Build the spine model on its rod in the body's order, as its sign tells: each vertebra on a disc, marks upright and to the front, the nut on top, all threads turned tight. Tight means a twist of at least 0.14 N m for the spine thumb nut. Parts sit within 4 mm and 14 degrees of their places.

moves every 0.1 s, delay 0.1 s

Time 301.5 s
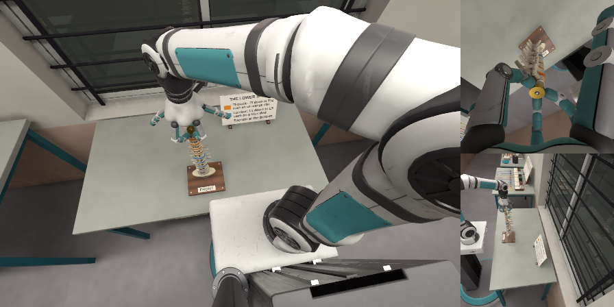C561 R472616332500600500511500401022t500480633i612463630m511515633r489515633l387464629e545524267

Rt500502499m499499499r501500500
Rt500509495i498501502m496494495r503496496l502500502
Rt500513492i495502505m494491492r506493493l504501504
Ri494502505l506502505
Rt500510493i494502505r506492494l506502505
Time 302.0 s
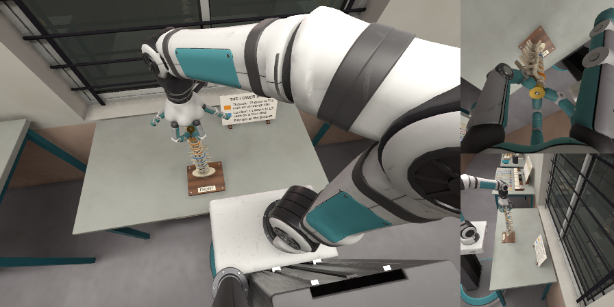C561 R472616332500600500511500401019t500483632i608465633m510514632r489514632l391464632e545524267

R501498499500509500500i494502505l506502505
R501498499500522500500i494502505m494492494l506502505
R502499499500535500500t500509494i494502505l506502504
R502499499500545500500t500510493i496501503m493492493l506502504
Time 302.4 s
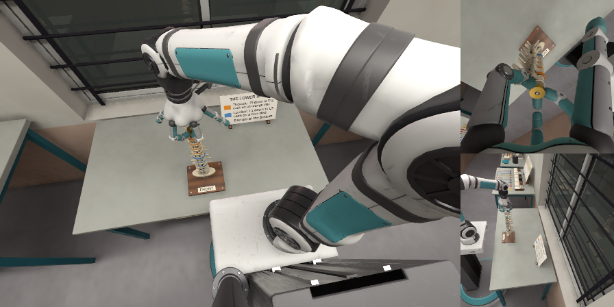C561 R472616332501600500481500402019t500483632i602467639m511514632r490514632l398467638e545524267

R501499499500550500500t500512492m492491492r506491493l506502504
R501499499500551500500t500513491m492490492r507490492l507502504
R501499499501551500500l507502504
R501499499501552500500t500512491r507491492l506502503
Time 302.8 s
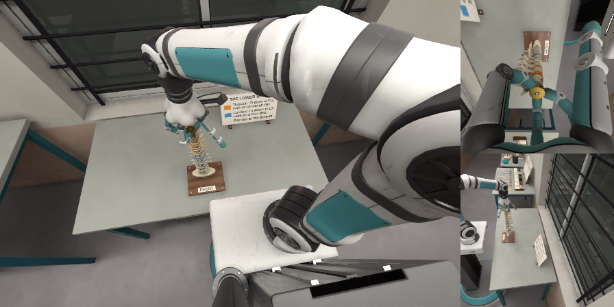C561 R472616332501600500418501443019t500483632i600467640m510514632r489514632l406469642e545524267

R501499499500553500500l505502503
R501499500500553500500
R502499500500553500500
R502499499500553501500
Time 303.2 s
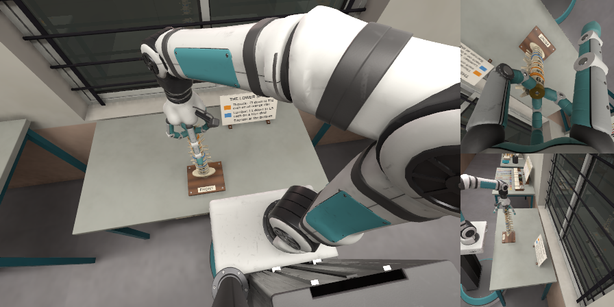C561 R472616332501600500402501520019t500483632i600467640m510514632r489514632l410471645e545524268

R502499499500553500500
R502499499500553500500t500511492m493491492
R501499499500553500500
R502499499500553500500
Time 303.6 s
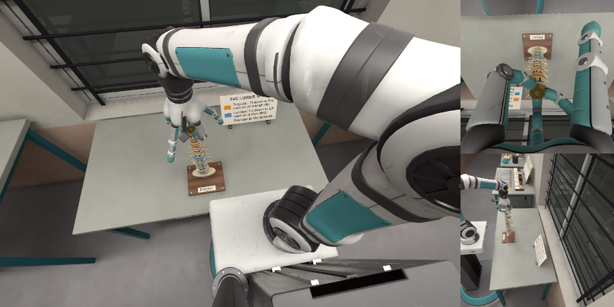C561 R472616332500600499446501584019t500483632i600467640m510514632r489514632l411471645e545524267

R502499499500553500500
R501499499500552500500
R501499499500551500500
R502499499501550500500
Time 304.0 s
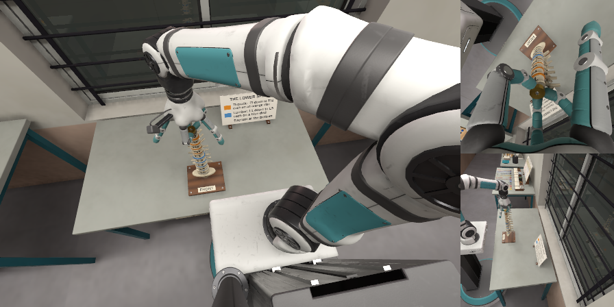C561 R472616332500600499522501597019t500483632i600467640m511514632r490514632l411471645e545524267

R502499499501550500500
R502499499500551500500
R502499499500551501500
R501499499500551500500
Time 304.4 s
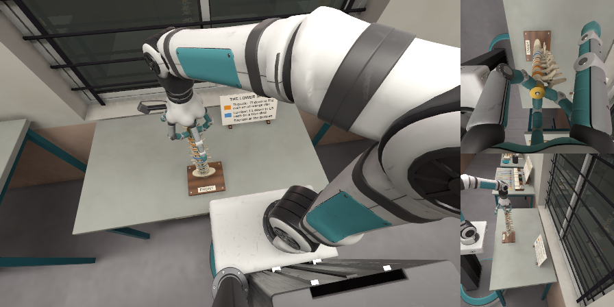C561 R472616332500600500584501554019t500483632i600467640m511514632r490514632l411471645e545524267

R501499499500551500500m491491491
R502499500500550500500
R502498499501548500500
R502499499501541500500
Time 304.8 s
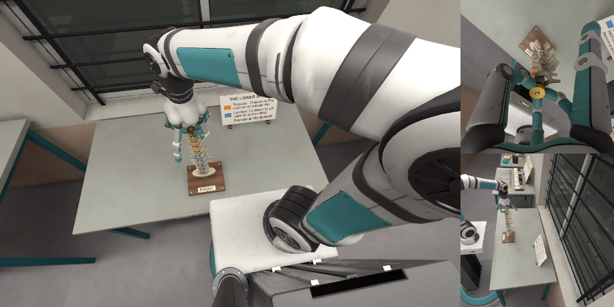C561 R472616332500600500598500482019t500483632i600467640m510514632r490514632l411471645e545524267

R502499499500530500500
R501498499500516500500
hold
hold
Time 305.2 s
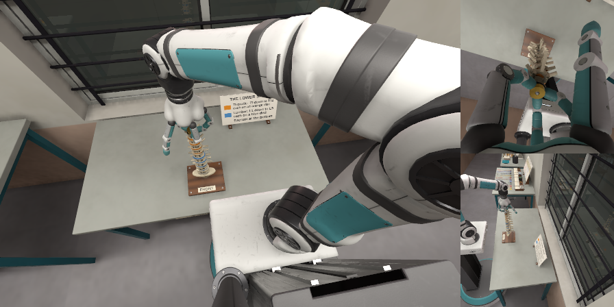C561 R472616332500600500589500455019t500483632i600467640m510514632r490514632l411471645e545524267

Rm492491492
R502499499500499500500t500505497m496496497r503496497
R502499499500498500500t500499500m500499500r500499500
R501499499500497500500m500501500r500501500
R501499499500496500500m500501500r500501500
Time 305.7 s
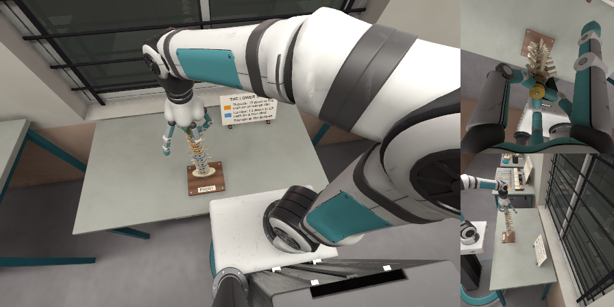C561 R472616332500600500590500457021t500481633i600467640m511514633r489514632l411471645e545524267

R501499500500488500500t500500499m500501499r500501499
R501499500500478500500t500499499m501501499r499501499
R502499499500466500500t500496499m503503499r498504499
R502499499500455500500t500496499r498504499
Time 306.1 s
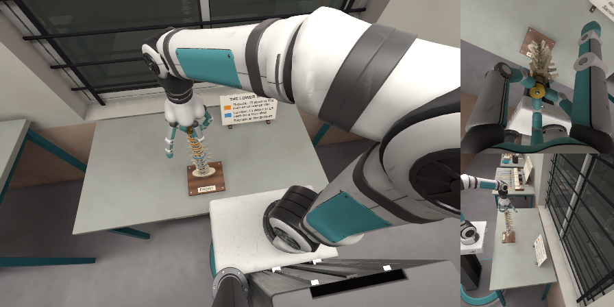C561 R472616332500600500598500481024t500480632i600467640m512516632r488516632l411471645e545524267

R501500500500450500500t500496500r498502500
R501500500500450500500t500499501i505499496r499501501l491497495
R501499500499450500500i506498496m500501501l487496492
R501499500499449500500i510497492l484495489
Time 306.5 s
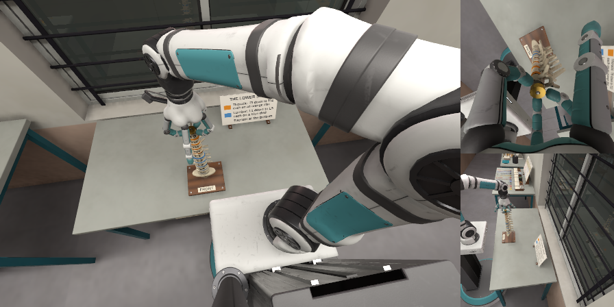C561 R472616332500600500585500552031t500476632i601467639m514518632r486519632l406470643e545524267

R501499500500449501500l487496491
R501499500500450501500i508498493l490497492
R502499500500450500500l493498494
R501500500500449500500i503499497l496498496
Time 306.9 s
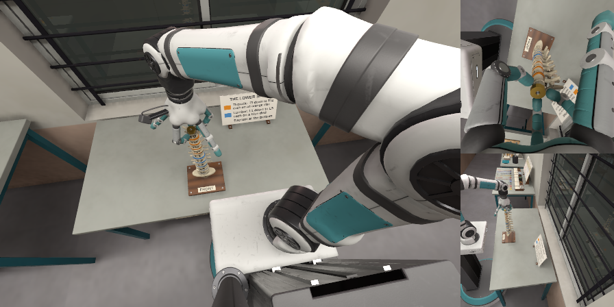C561 R472616332499600500524500597032t500477633i610464632m514519633r486519632l391465633e545524267

R501500500500449500500
R501499500500448500500i503499497
R501499500500447500500l499500499
R501499500500447500500
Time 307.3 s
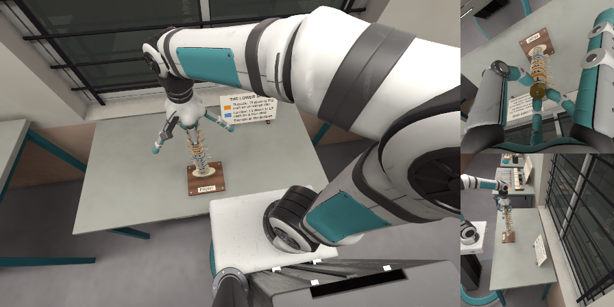C561 R472616332500600500448500586032t500477633i611464631m514519633r486519632l388463630e545524267

R501500500500447500500
R501500500500447500500
R501499499500447500500
R501499499500447500500
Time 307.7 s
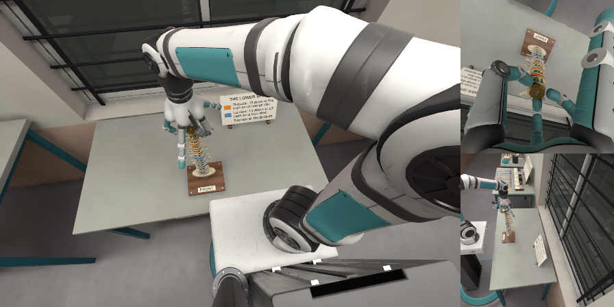C561 R472616332500600500402500522032t500477633i611464630m514519633r486519632l387463629e545524267

R502499500500447500500
R502499500500447500500
R501499500500448500500
R501500499500449500500
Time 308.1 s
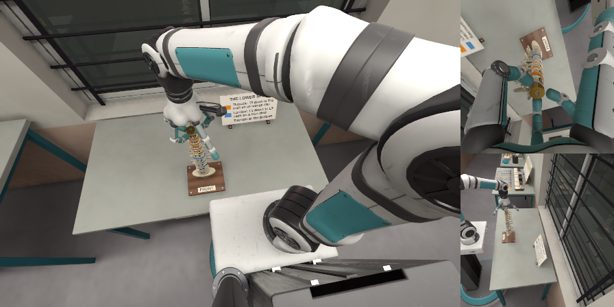C561 R472616332501600500417500445032t500477633i612464630m514519633r486519632l387464629e545524267

R501500500500449500500
R501499500500450500500
R501499500500453500500
R501499500500461501500
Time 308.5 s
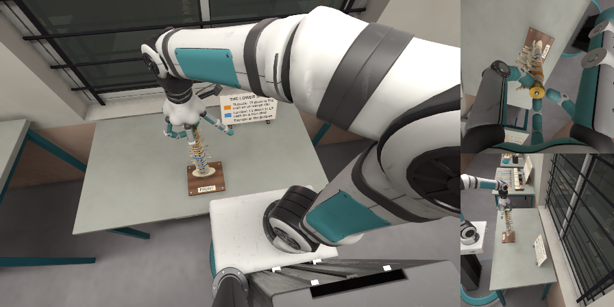C561 R472616332501600500478500402032t500477633i612464630m514519633r486519632l387464629e545524267

R501499500500473501500
R502499499500487500500
hold
R501500500
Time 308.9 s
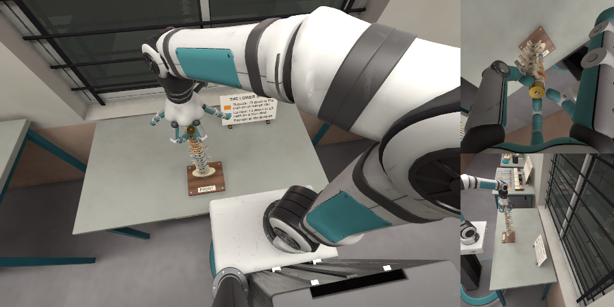C561 R472616332500600500512500401032t500477633i612464630m514519633r486519632l387464629e545524267

hold
Rt500503500i501499499m498498500r501498501
Rt500505500m497496500r503497501
Rt500505500m497496500r503496500
Rt500505500i501500499m497496500r503496500
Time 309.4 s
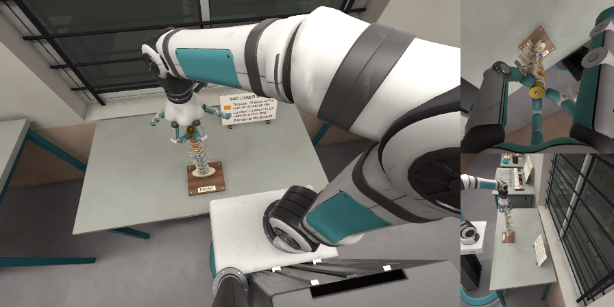C561 R472616332500600500512500401026t500480633i612463630m512517633r488517633l387464629e545524267

Rt500499500m497495500r503495500
Rt500502498m499498498r501499499
Rt500508493i499501501m496494494r504495494l503501503
Rt500514490i496501503m493491491r507491491l505501504
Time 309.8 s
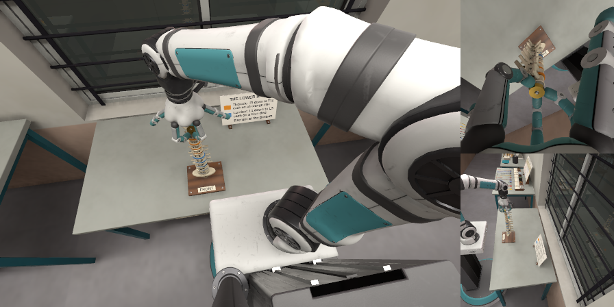C561 R472616332500600500512500401022t500480633i611464631m511515633r489514633l387464629e545524267

R501499500500505500500t500515488i494502505m492489490r508490490l506502505
R501498499500517500500t500515489i494502505m492488490r508489491l506502505
R501498499500529500500i496501503l506502505
R502498499500541500500t500514490l506502505
